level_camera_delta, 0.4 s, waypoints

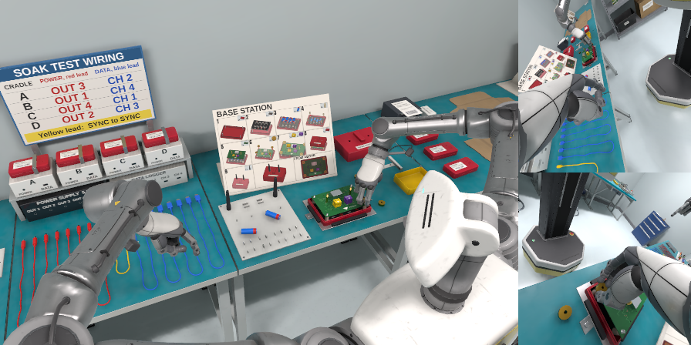R 340 943 974, -1 100 1, -58 0 -81, 14, tips 16 34 134, 26 65 135, 7 64 134, -12 47 60. L -224 767 599, -12 99 -8, -80 -15 -59, 0, tips 27 -85 102, 31 -119 131, 6 -44 70, -11 -41 63. Base. Camera 998, -1 65 76, 100 1 0

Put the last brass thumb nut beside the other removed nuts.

R500500499499394499486t499511497i499495498m500494498r500499500 L500500500500500500500t500500500i500500500m501500499r500501501 B500500500
